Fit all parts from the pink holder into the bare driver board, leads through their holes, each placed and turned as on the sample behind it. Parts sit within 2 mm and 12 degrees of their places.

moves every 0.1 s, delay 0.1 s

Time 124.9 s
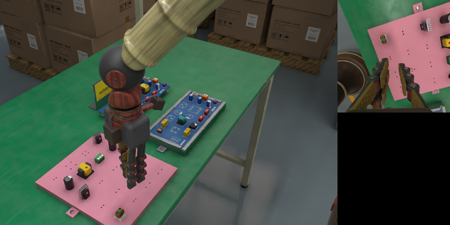C537 R480642376501600501428500570021e558503365

R489516471499484500500
R494517484499491501500
R499512494
R501506499
hold
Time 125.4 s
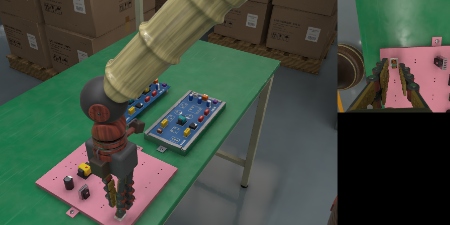C537 R475650365501600501415501553020e552509358

hold
hold
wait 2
R502498501
hold
hold
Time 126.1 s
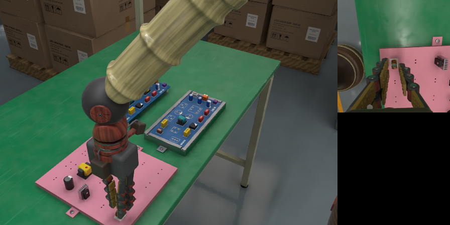C537 R475650365501600500415501553021e552510358

hold
R501504499
R500511499
R501513499
R501508500500500500488
R502503500
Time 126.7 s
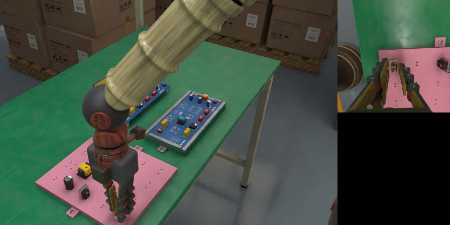C537 R475654365501600500415501553020e551512358

hold
R501498500
hold
hold
hold
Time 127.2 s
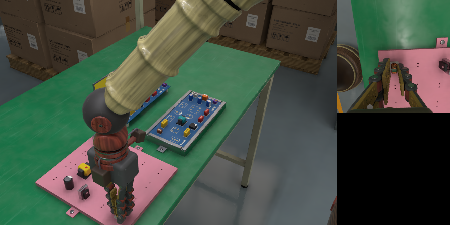C537 R475656365501600500415501553012e550513358

hold
hold
R502494500
R502488501
R503475505
R506465512
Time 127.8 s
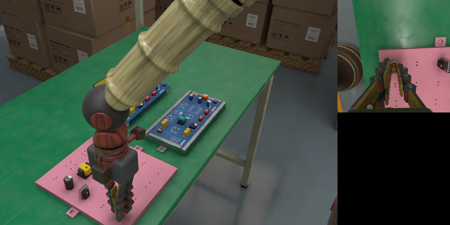C537 R475653365501600500415501553012e551512358

R513462528
R521469543
R525480554
R526490557
R526497557
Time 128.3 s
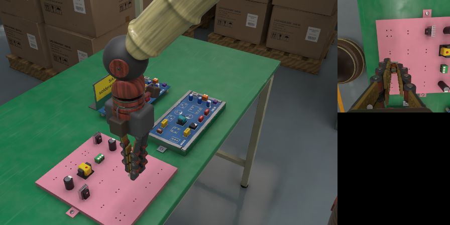C537 R484638385501600500415501553012e561501366

R526498557
R527498558
R527499558
R526499558
R526500557
